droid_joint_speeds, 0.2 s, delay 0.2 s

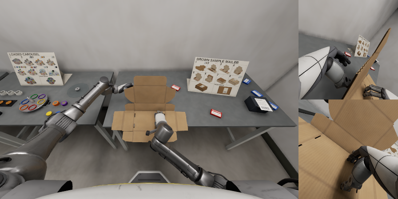R joints 3 14 -51 107 -30 -68 58, 499 -56 23, 22 1 -97, 97 2 22, 78, tips 11 5 134, 25 98 136, 6 101 134, -11 101 131. L joints 38 32 -30 70 115 -57 -1, 669 88 146, -42 -83 -36, -89 45 -1, 52, tips 13 -17 134, 25 -85 135, 6 -86 135, -11 -87 131. Torso joints 828. Base. Head 0 50. Camera 130 1 722, 64 0 -77, 0 -100 0

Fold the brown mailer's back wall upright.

[0.14, -0.06, 0.13, 0.00, 0.45, -0.31, -0.19, 0.22, 0.000, 0.000, 0.000, 0.000, 0.000, 0.000, 0.000, 0.000, 0.000, 0.000, 0.000, 0.000, -0.26, 0.27, -0.16, 0.66, -0.10, 0.33, 0.24, 0.48, 0.000, 0.000, 0.000, 0.000, 0.000, 0.000, 0.000, 0.000, 0.000, 0.000, 0.000, 0.000, -0.001, 0.000, 0.000, 0.00, 0.00, 0.00]
